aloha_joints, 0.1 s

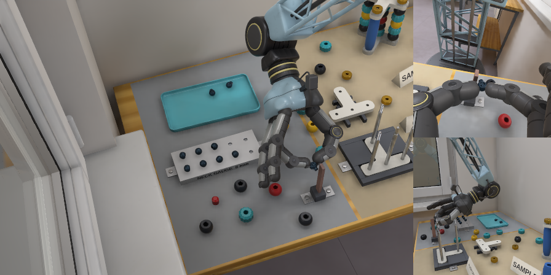R joints -4 56 21 92 3 96 -79, 501 209 874, -90 -6 -44, -14 98 16, 7, tips 0 -16 158, 30 95 176, 0 14 160, -30 95 176. Torso joints 447. Base. Camera -47 462 1715, 62 -6 -78, -19 -98 -8
[-0.064, 0.971, 0.364, 1.600, 0.052, 1.679, -1.381, 0.05, 0.000, -0.016, 0.158, 0.030, 0.095, 0.176, 0.000, 0.014, 0.160, -0.030, 0.095, 0.176, 0.447, 0.000, 0.000, 0.000]

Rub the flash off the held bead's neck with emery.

[-0.064, 0.969, 0.366, 1.593, 0.054, 1.692, -1.379, 0.00, 0.000, -0.008, 0.153, 0.030, 0.095, 0.176, 0.000, -0.001, 0.152, -0.030, 0.095, 0.176, 0.447, 0.000, 0.000, 0.000]
